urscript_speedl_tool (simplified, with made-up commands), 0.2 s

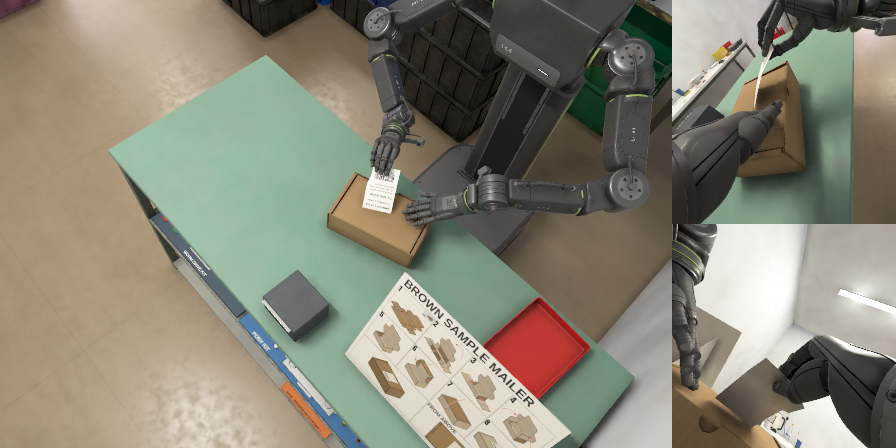R 172 1142 782, -29 36 -89, -11 -93 -35, 0, tips 13 36 104, 18 45 105, 3 45 105, -10 41 101, -23 41 92. L 316 1213 704, 5 99 15, 100 -4 -7, 24, tips 47 -87 63, 22 -118 85, 4 -129 86, -15 -122 82, -34 -104 70. Base. Camera 2084, 4 88 48, 100 -4 0

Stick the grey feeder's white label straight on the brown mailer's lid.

right: speedl(in_tool([-0.002, 0.042, -0.002, -0.13, 0.00, 0.01]), a=5)
right: rq_move(255)
right: set_thumb([0.000, 0.000, 0.000])
right: set_index([0.000, 0.000, 0.000])
right: set_middle([0.000, 0.000, 0.000])
right: set_ring([0.000, 0.000, 0.000])
right: set_little([0.000, 0.000, 0.000])
left: speedl(in_tool([0.000, 0.000, 0.000, 0.00, 0.00, 0.00]), a=5)
left: rq_move(187)
left: set_thumb([0.000, 0.000, 0.000])
left: set_index([0.000, 0.000, 0.000])
left: set_middle([0.000, 0.000, 0.000])
left: set_ring([0.000, 0.000, 0.000])
left: set_little([0.000, 0.000, 0.000])
set_base([0.000, 0.000, 0.00])
